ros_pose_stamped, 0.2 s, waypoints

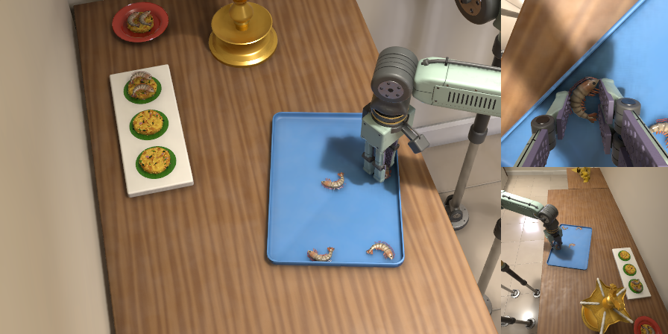R 452 247 843, 0 0 -100, 77 63 0, 26. Base. Camera 695 1163 2106, 0 -59 -81, -100 5 -4
pose: {position: {x: 0.4515, y: 0.2468, z: 0.8429}, orientation: {x: 0.429, y: 0.903, z: -0.001, w: 0.000}}
gripper: {position: 0.0261}
base: {forward: 0.0000, left: 0.0000, turn_left: 0.000}

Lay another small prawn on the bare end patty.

pose: {position: {x: 0.4515, y: 0.2468, z: 0.8510}, orientation: {x: 0.429, y: 0.903, z: 0.000, w: 0.000}}
gripper: {position: 0.0251}
base: {forward: -0.0002, left: 0.0002, turn_left: 0.000}
